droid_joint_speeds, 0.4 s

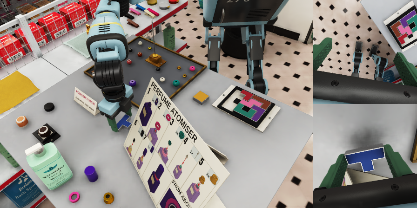R joints 125 53 -107 64 98 -76 -51, 603 -484 42, 0 -1 -100, -87 49 0, 65. L joints 140 33 -83 99 -74 103 -111, 501 143 282, 1 0 -100, 1 -100 0, 110. Torso joints 302. Base. Camera 1149 -288 710, -68 -9 -73, -5 100 -7

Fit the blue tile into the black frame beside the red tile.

[0.28, 0.32, -0.15, 1.13, -0.17, 0.00, 1.24, 0.52, 0.00, 0.00, 0.00, 0.00, 0.00, 0.00, 0.00, 0.00, 0.001, 0.000, 0.000, 0.000]
